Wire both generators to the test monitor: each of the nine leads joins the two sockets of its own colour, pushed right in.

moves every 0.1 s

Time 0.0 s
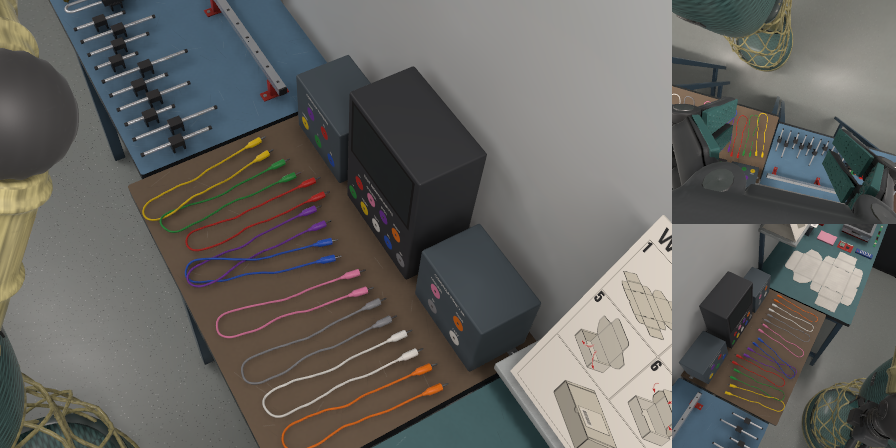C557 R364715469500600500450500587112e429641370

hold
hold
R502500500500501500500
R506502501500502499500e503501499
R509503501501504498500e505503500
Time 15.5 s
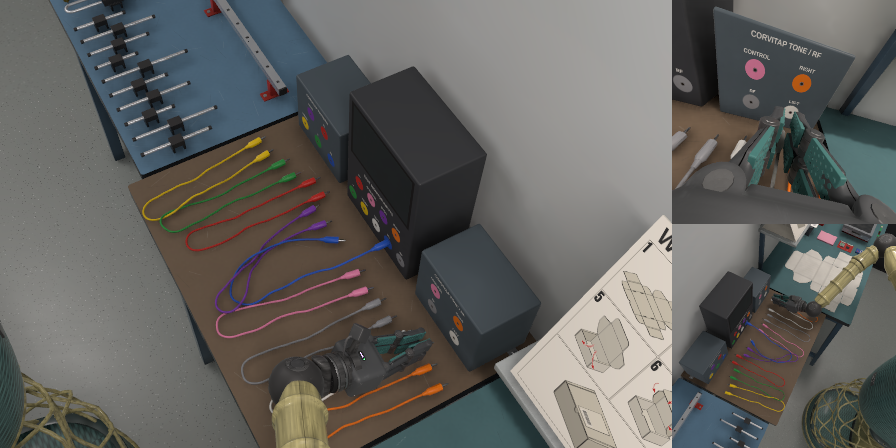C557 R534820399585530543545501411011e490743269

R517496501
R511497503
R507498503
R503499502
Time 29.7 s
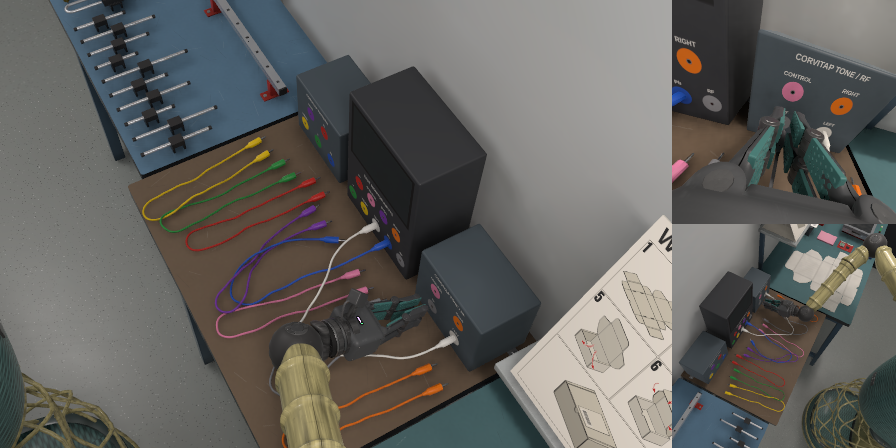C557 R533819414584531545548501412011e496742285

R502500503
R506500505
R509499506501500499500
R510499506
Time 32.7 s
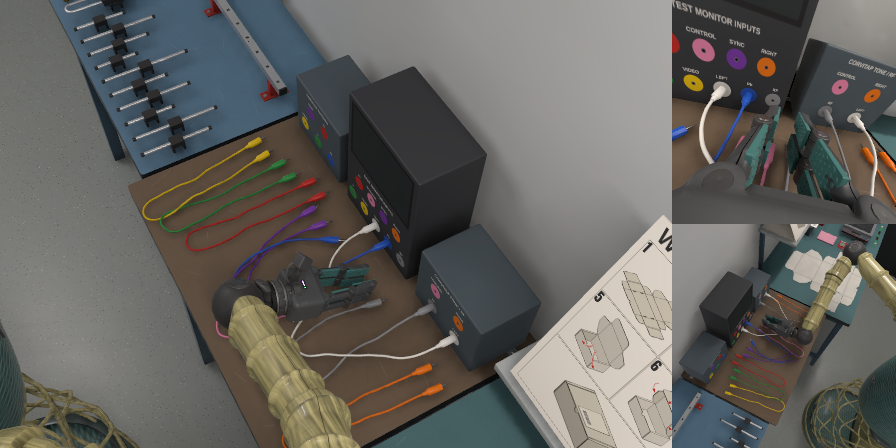C557 R510821430589531535536501407022e502747312

R489509506500501500500
hold
hold
R500500501
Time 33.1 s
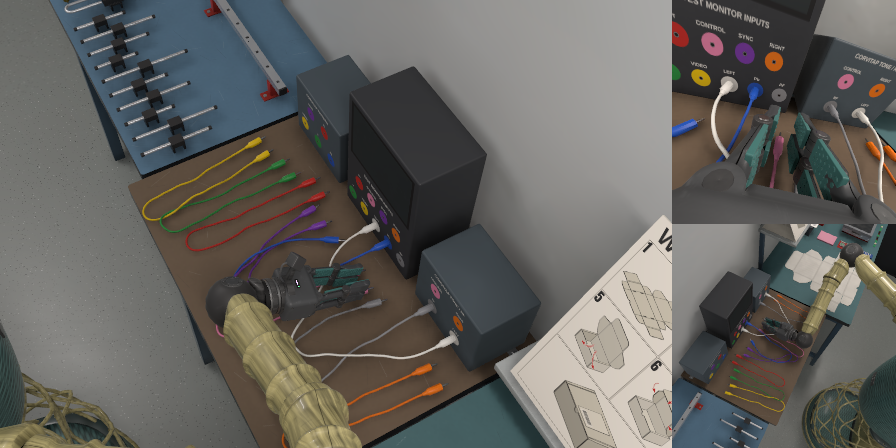C557 R509823431589531534536501407022e503750316

hold
R500500500
hold
R500502500
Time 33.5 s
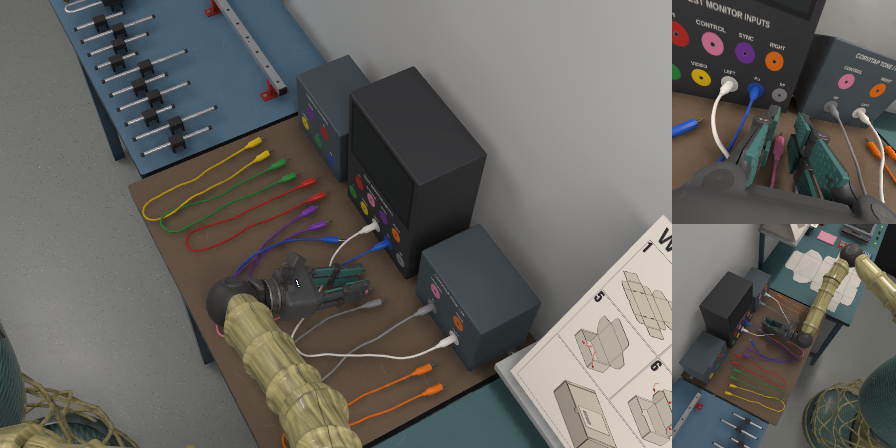C557 R509823431589531534536501407022e503750316

R500506500
R500509500500501500500e501501505
R500508499e500503505
R500504499
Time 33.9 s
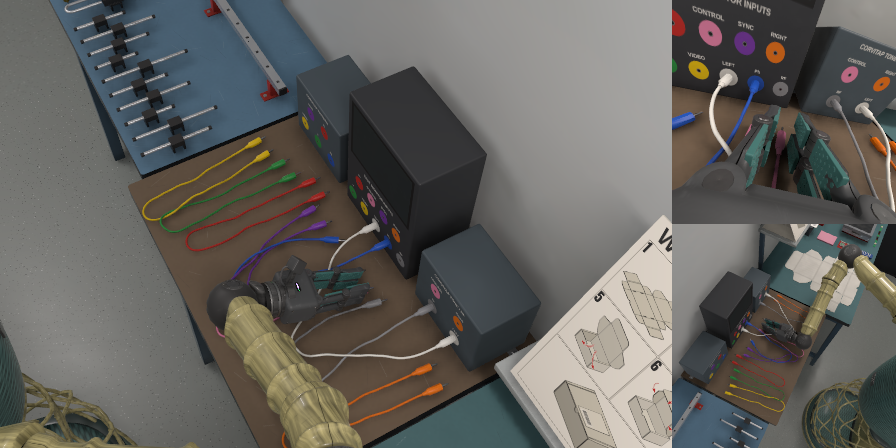C557 R509827431589531534535501406022e503751317

hold
hold
R500501500500500500478
hold
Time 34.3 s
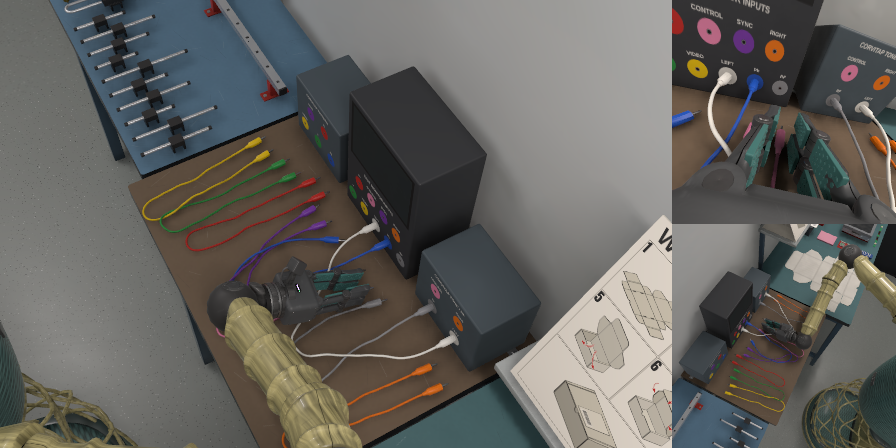C557 R509827431589531534535501406022e503751317

hold
hold
hold
hold
R505487496499499500500
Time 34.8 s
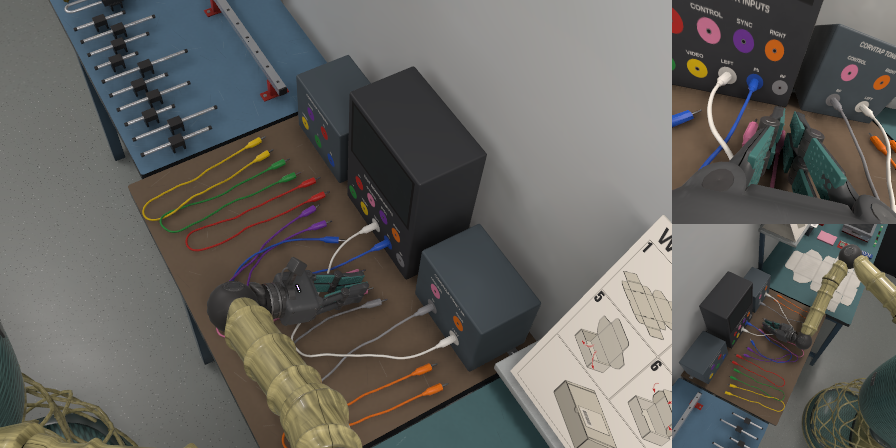C557 R509827431589531534535501406011e503751317

R512475490499498500500
R522469481500496500500
R531469474500494500500
R535469471500493500500
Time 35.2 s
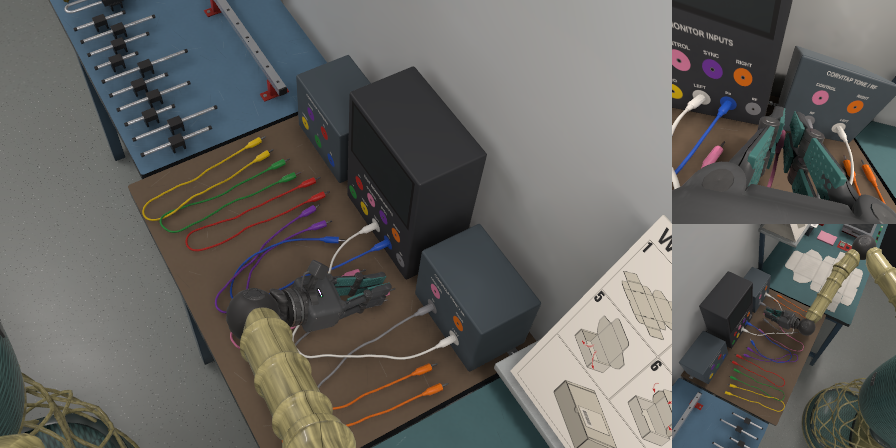C557 R520814422587531539541501409011e500742301

R533472473500493500500
R527477480500494500500
R521484487500496500500
R516492495
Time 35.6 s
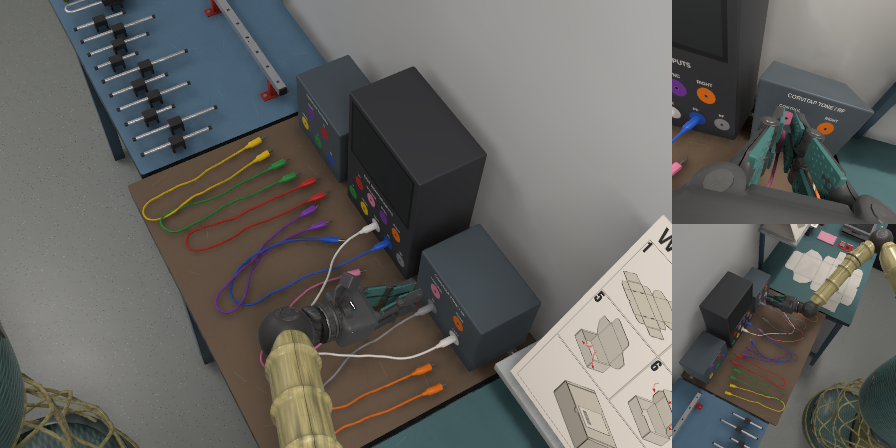C557 R531805414583531546548501412011e494735281

R511497501
R505499503
R501499502
hold
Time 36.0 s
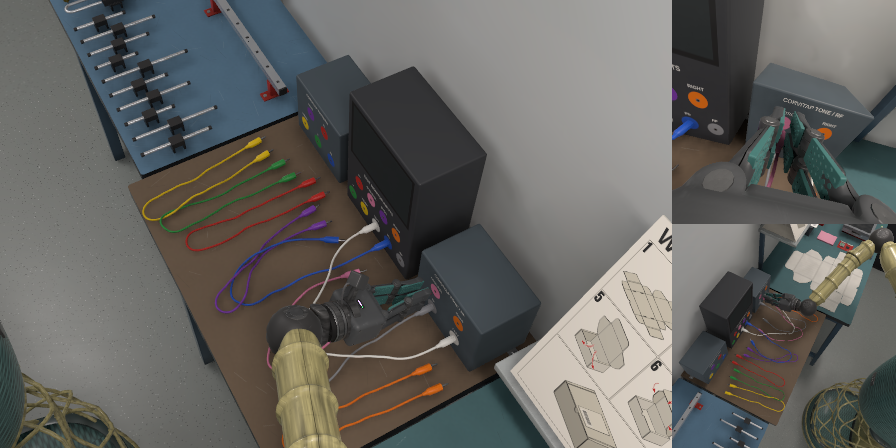C557 R533805415583531546548501412011e494734281

hold
R503500502
R507500505
R509500506
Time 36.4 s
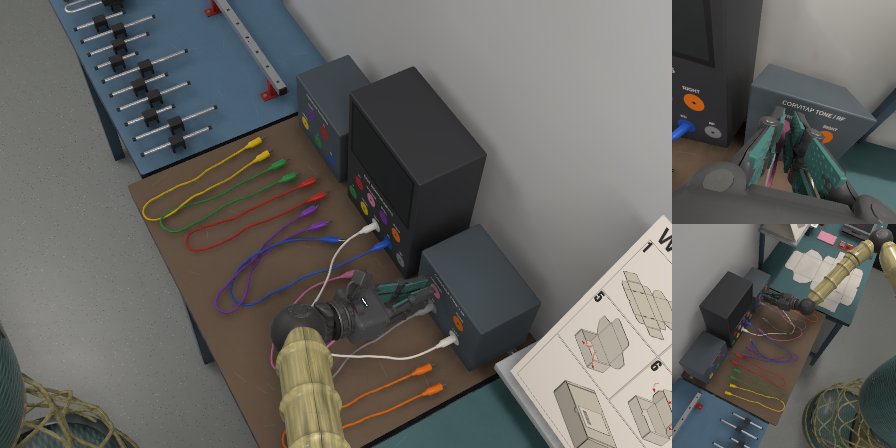C557 R535805416583531546548501412011e494734282

R510500506501500499500
R511500507501500498500
R512500507501500498500
R511500506
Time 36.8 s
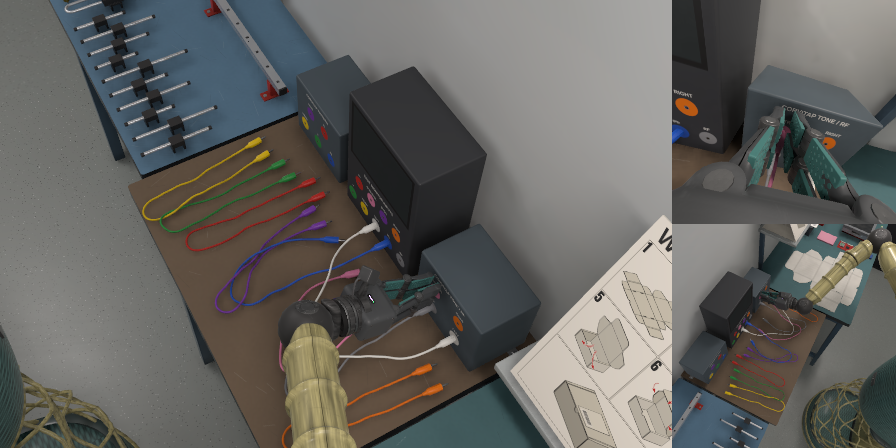C557 R537805417584530546548501412011e495734284

hold
R504499503501500499500
R501499501500500500500
R500500500
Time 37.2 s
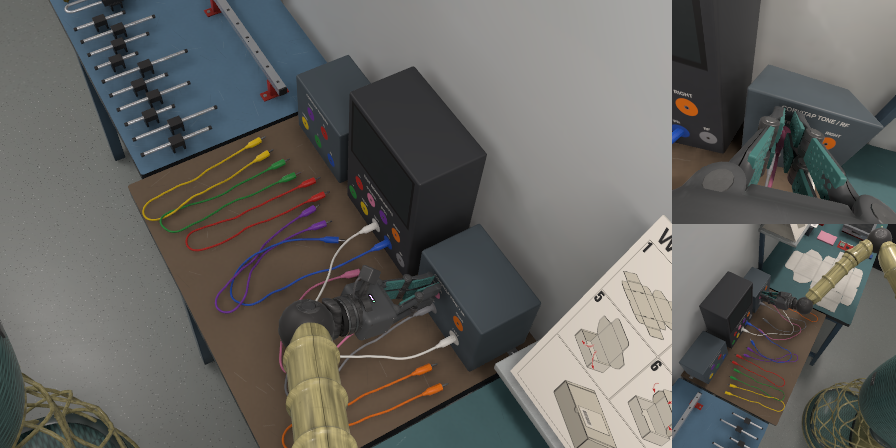C557 R538805417583531546548501412011e495734284

R500500501
hold
hold
R500500501500499500511
hold
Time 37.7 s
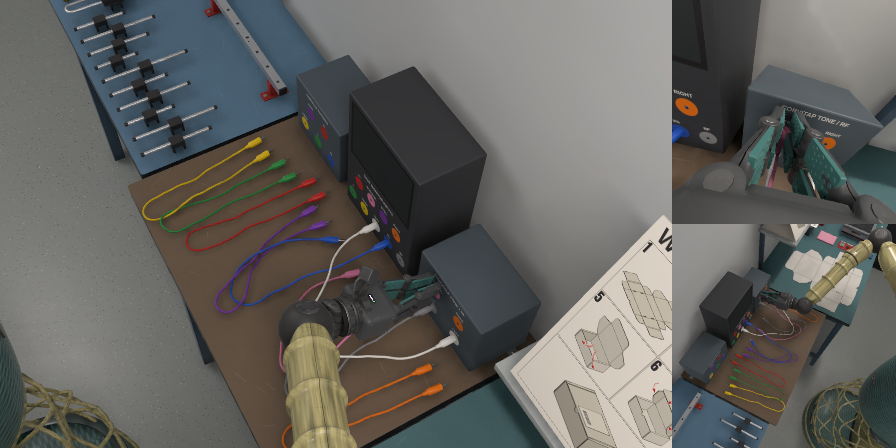C557 R537805417584531546548501412011e495734284

hold
hold
hold
hold
R496491499
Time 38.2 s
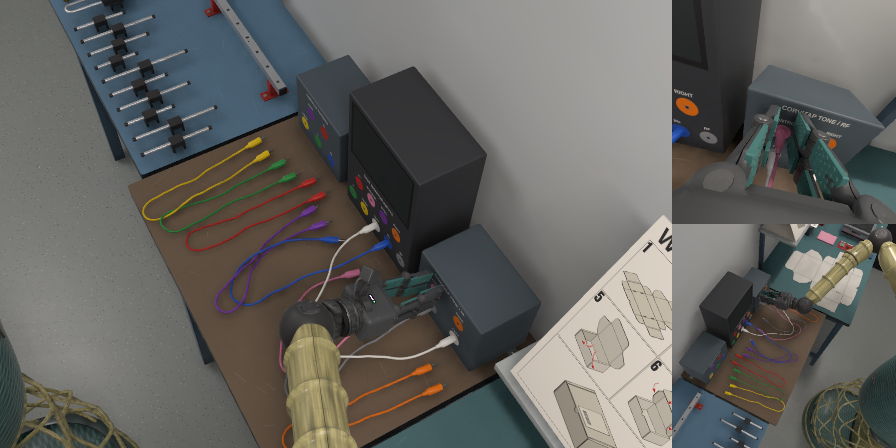C557 R537805417583531546548501412022e495734283

R491483498500501500500
R481486504500504500500
R472498511500507500500
R471516515500507500500
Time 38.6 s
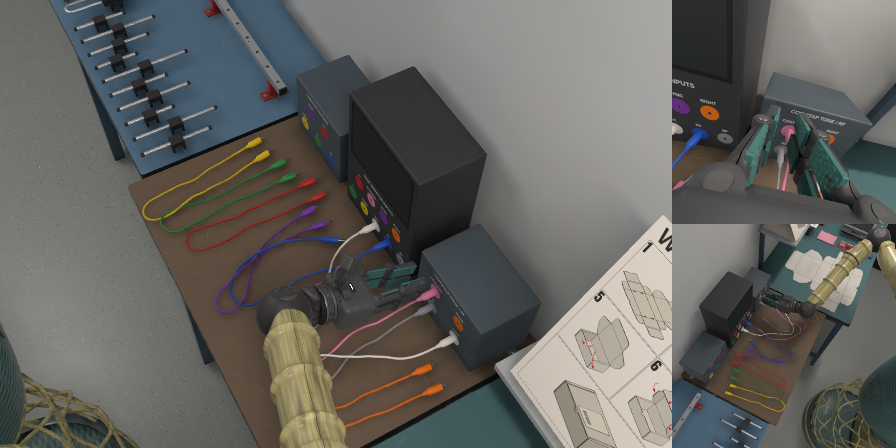C557 R529801419586531541543501410022e496732287

R473531513500506500500
R476538511500506500500
R478537510500506500500
R481531509500505499500
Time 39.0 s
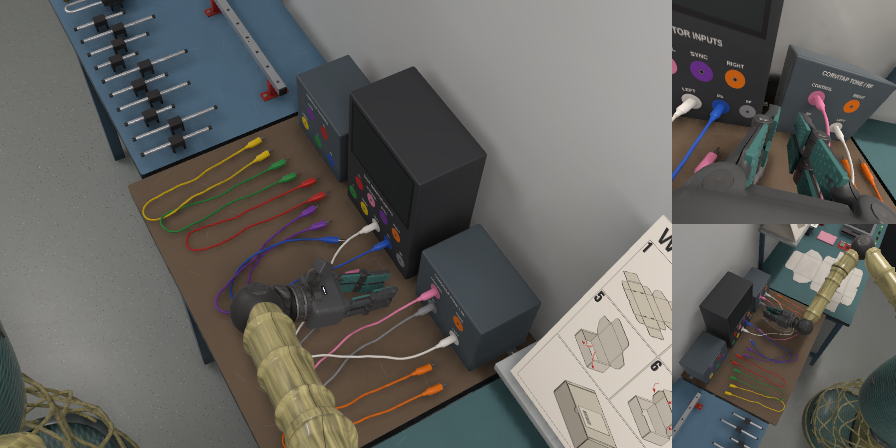C557 R519817424589531533535501406022e501741303

R485524507500503499500
R490517504500502500500
R494510502
R497504501500501500500
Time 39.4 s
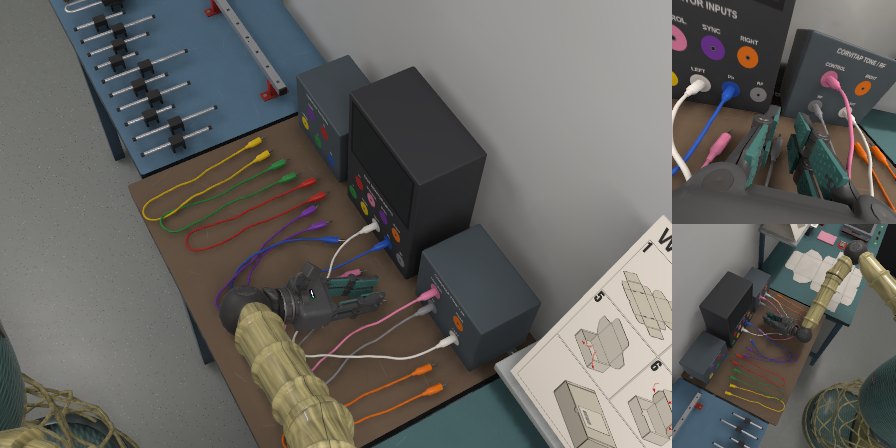C557 R515823425590530531532501405022e502747310

R499501501
hold
hold
R499504500500503500500
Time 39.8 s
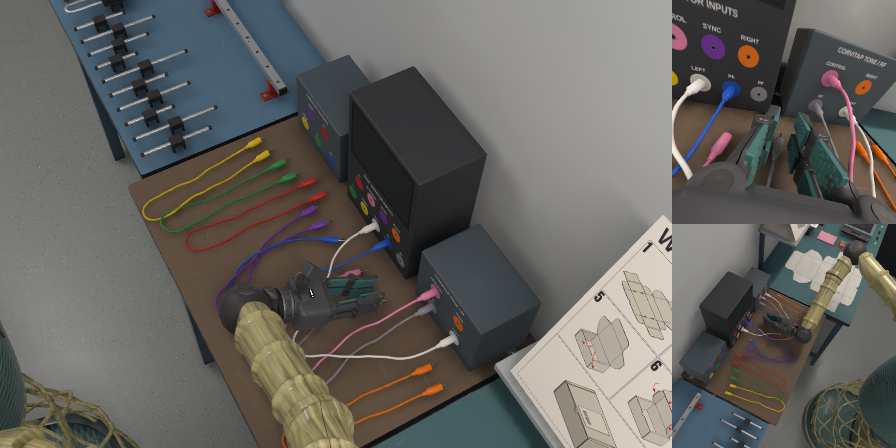C557 R515823425590530530531501405022e502747311

R499508500500505500500
R499509501499505500500
R499506501500504500500
R499503500500503500500
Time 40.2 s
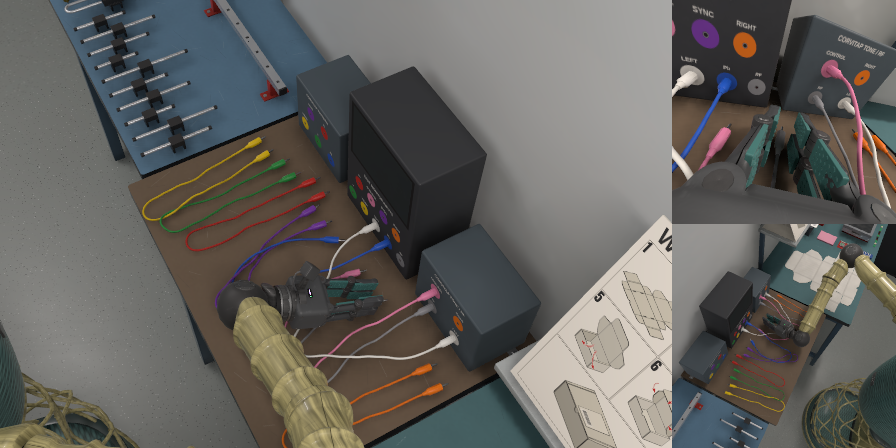C557 R515827426592531524525501403022e503751315

R499501500
hold
R500499500500500500478
hold
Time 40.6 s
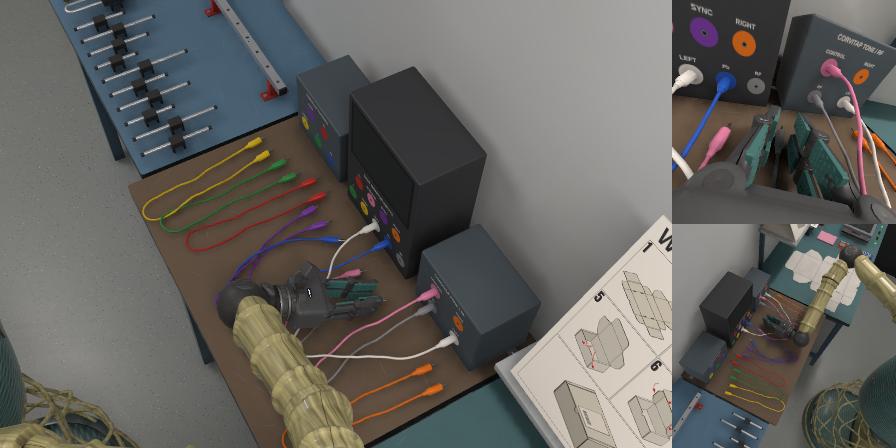C557 R515827425592531523524501403016e503751316

hold
hold
hold
hold
R500491503500498500500
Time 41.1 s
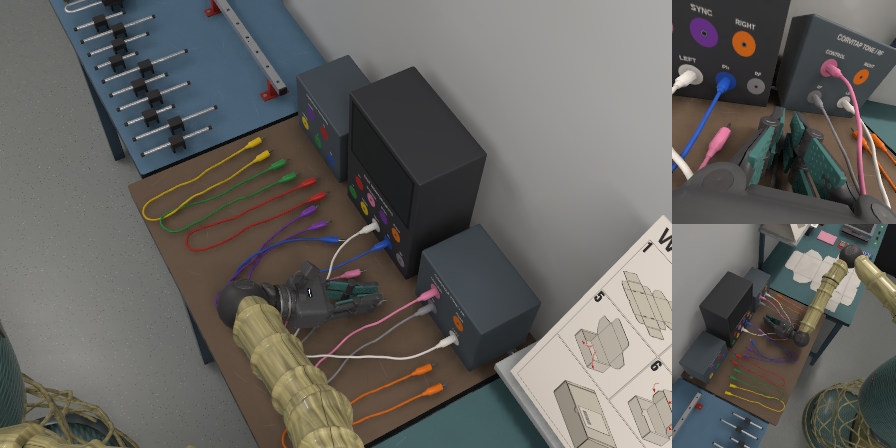C557 R515826426592531523524501403011e503751316

R501483506500496500500
R502483513500492500500
R503488519500487500500
R504492520500486500500
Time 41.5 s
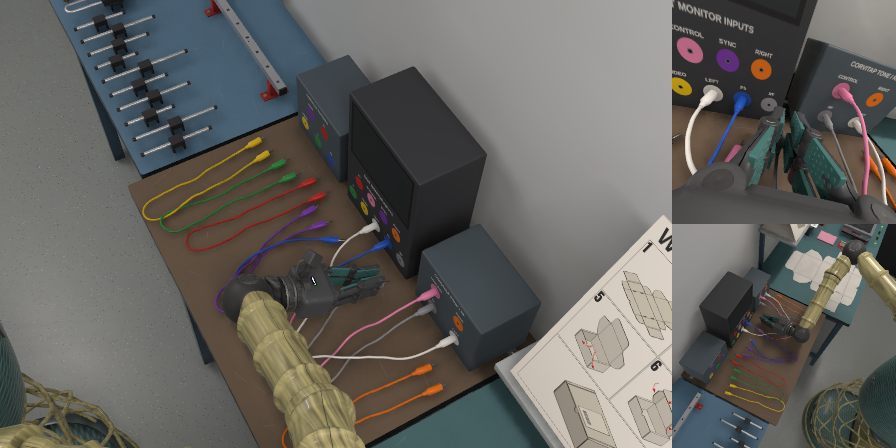C557 R516820432588531536537501407011e502746313

R505493517500488500500
R505495513500491500500
R506496511500494500500
R507498508500497501500
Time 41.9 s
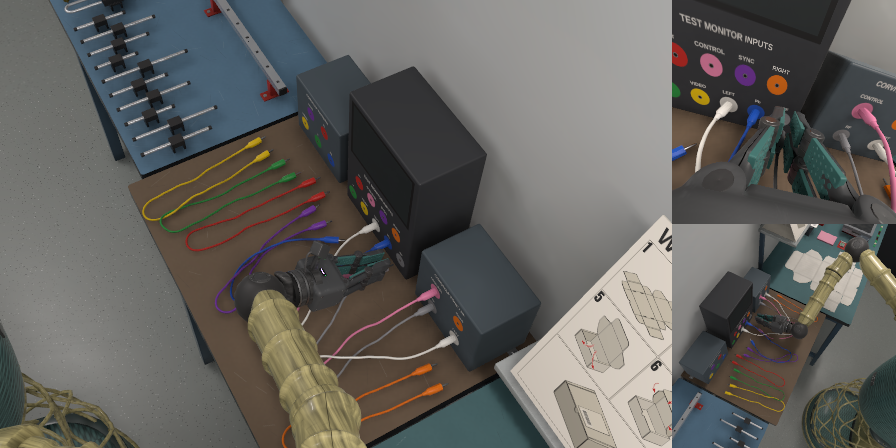C557 R518818437584531546548501412011e502742311

R506499505
R504500502
hold
hold
hold
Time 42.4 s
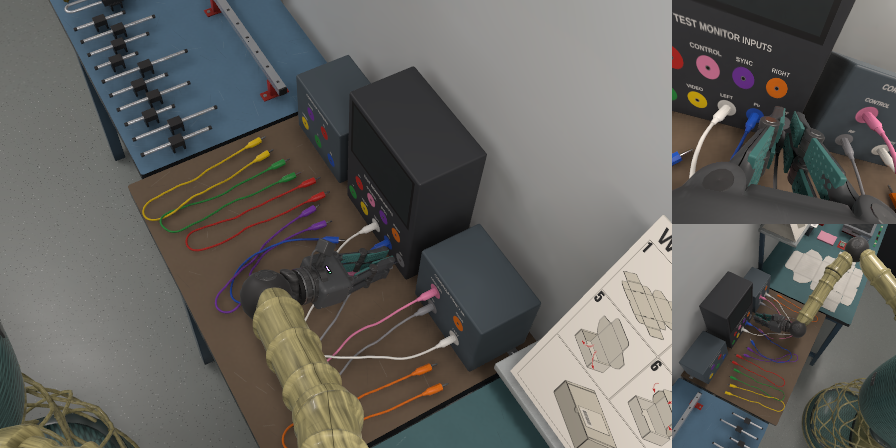C557 R520818438583531546548501412011e502742311

R502500502
R506500505500500499500
R509500506
R510500506501500499500
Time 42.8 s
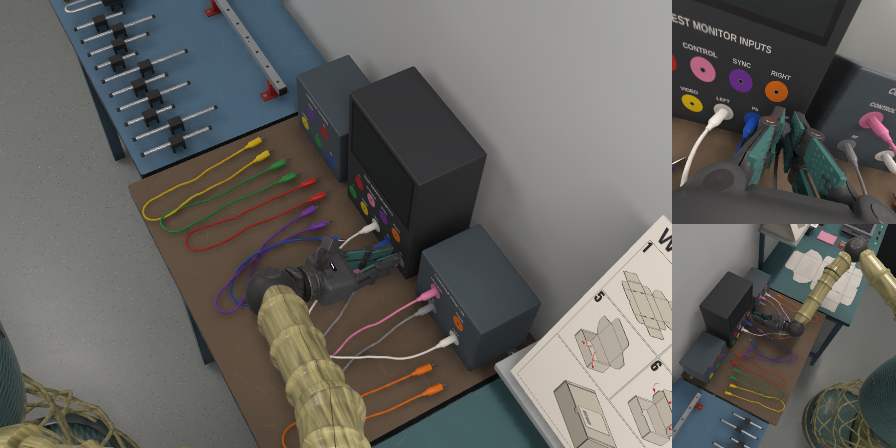C557 R522818440583531546548501412011e502742313

R511499507
R512499507501500498500
R511500506
R508500505
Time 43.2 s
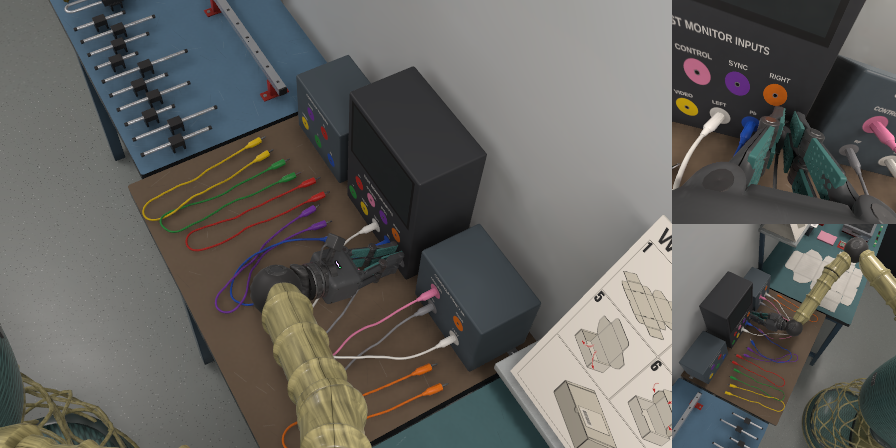C557 R524818441583531546548501412011e502742313

R504500502501500499500
R500500500500500500500
R499500500
hold
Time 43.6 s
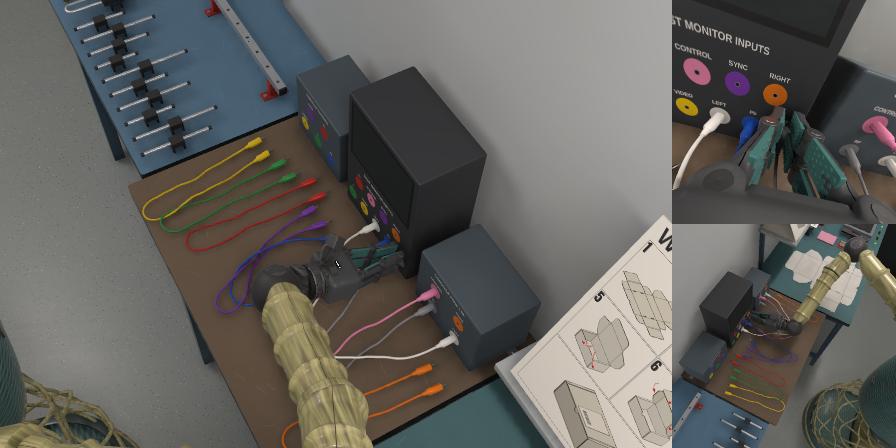C557 R524818441583531546548501412011e502742313

hold
R499500500500499500511
hold
R500499500
